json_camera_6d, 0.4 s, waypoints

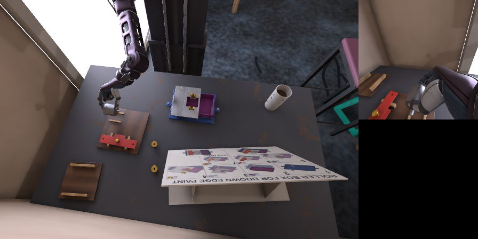R -264 -47 682, -13 93 36, -98 -17 9, 23, tips 12 17 104, 12 67 105, 6 38 53, -9 35 47, -18 34 43. Base. Camera 694, -1 -42 -91
{"arm": {"position": [-0.264, -0.047, 0.682], "rotation": [-0.148, 0.337, -0.930, -0.981, -0.171, 0.095], "gripper": 0.023, "thumb": [0.012, 0.017, 0.104], "index": [0.012, 0.067, 0.105], "middle": [0.006, 0.038, 0.053], "ring": [-0.009, 0.035, 0.047], "little": [-0.018, 0.034, 0.043]}, "base": [0.000, 0.000, 0.000]}

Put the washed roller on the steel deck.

{"arm": {"position": [-0.241, -0.062, 0.662], "rotation": [-0.069, 0.346, -0.936, -0.997, -0.066, 0.049], "gripper": 0.008, "thumb": [0.016, 0.046, 0.094], "index": [0.017, 0.032, 0.094], "middle": [0.006, 0.037, 0.053], "ring": [-0.009, 0.035, 0.047], "little": [-0.018, 0.035, 0.043]}, "base": [0.000, 0.000, 0.000]}
